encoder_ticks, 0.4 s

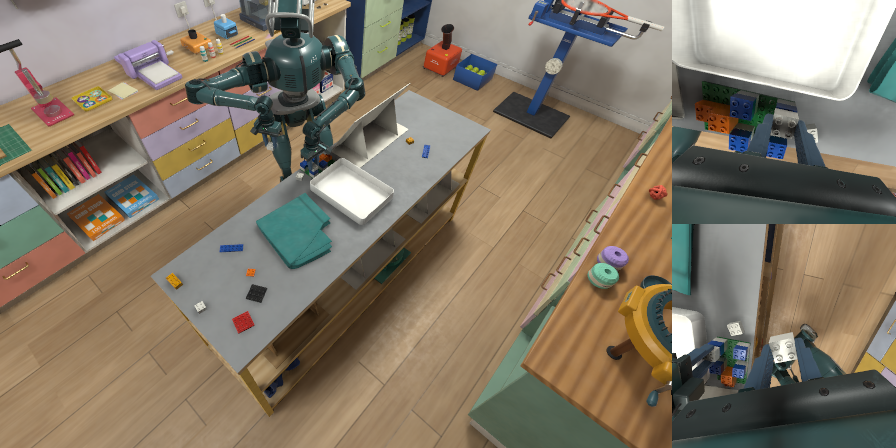R joints 113 62 -107 120 -79 87 -83, 386 -254 972, 0 0 -100, -65 -76 -1, 30. L joints 91 -7 -102 61 98 -80 91, 488 -89 872, -1 1 -100, 41 -91 -1, 30. Torso joints 356. Base. Camera 1717 -494 2114, -56 24 -80, 38 92 1
3332,2752,830,3413,1146,3042,1102,30,3083,1971,883,2738,3159,1134,3078,30,356,0,0,2048

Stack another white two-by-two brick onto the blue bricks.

3331,2751,830,3410,1146,3041,1100,22,3067,1966,878,2725,3151,1142,3073,22,356,0,0,2048
